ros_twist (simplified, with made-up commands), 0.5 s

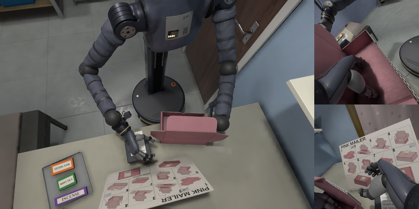R 534 -276 967, 39 77 -50, 92 -38 13, 51, tips 15 13 124, 21 80 126, 4 80 125, -12 81 121, -27 83 109. L 500 -44 838, 0 0 -100, 36 93 0, 90, tips 15 6 125, 21 -99 126, 4 -99 125, -13 -100 121, -28 -99 105. Base. Camera 634 -320 1739, -35 17 -92, 36 93 4

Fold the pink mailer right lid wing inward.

right_twist: {linear: {x: 0.000, y: 0.000, z: 0.000}, angular: {x: 0.00, y: 0.00, z: 0.00}}
right_gripper: {position: 0.052}
right_thumb: {thumb_x: 0.000, thumb_y: 0.000, thumb_z: 0.000}
right_index: {index_x: 0.000, index_y: 0.000, index_z: 0.000}
right_middle: {middle_x: 0.000, middle_y: 0.000, middle_z: 0.000}
right_ring: {ring_x: 0.000, ring_y: 0.000, ring_z: 0.000}
right_little: {little_x: 0.000, little_y: 0.000, little_z: 0.000}
left_twist: {linear: {x: 0.004, y: -0.001, z: -0.039}, angular: {x: 0.00, y: 0.00, z: 0.00}}
left_gripper: {position: 0.089}
left_thumb: {thumb_x: 0.000, thumb_y: 0.000, thumb_z: 0.000}
left_index: {index_x: 0.000, index_y: 0.000, index_z: 0.000}
left_middle: {middle_x: 0.000, middle_y: -0.001, middle_z: 0.002}
left_ring: {ring_x: 0.000, ring_y: 0.000, ring_z: 0.000}
left_little: {little_x: 0.000, little_y: 0.000, little_z: 0.000}
cmd_vel: {linear: {x: 0.000, y: 0.000}, angular: {z: 0.000}}
